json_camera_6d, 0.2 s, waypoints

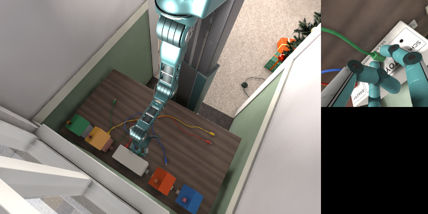R -115 253 1026, -15 76 63, -29 58 -76, 28, tips 0 29 105, 17 10 155, -16 9 151. Base. Camera 1083, -1 -41 -91
{"arm": {"position": [-0.115, 0.253, 1.026], "rotation": [0.943, 0.303, -0.135, -0.294, 0.577, -0.762], "gripper": 0.028, "thumb": [0.000, 0.029, 0.105], "index": [0.017, 0.010, 0.155], "middle": [-0.016, 0.009, 0.151]}, "base": [0.000, 0.000, 0.000]}

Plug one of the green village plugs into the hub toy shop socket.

{"arm": {"position": [-0.117, 0.255, 1.025], "rotation": [0.944, 0.303, -0.133, -0.292, 0.575, -0.764], "gripper": 0.036, "thumb": [0.000, 0.029, 0.106], "index": [0.016, 0.009, 0.155], "middle": [-0.027, 0.016, 0.155]}, "base": [0.000, 0.000, 0.000]}
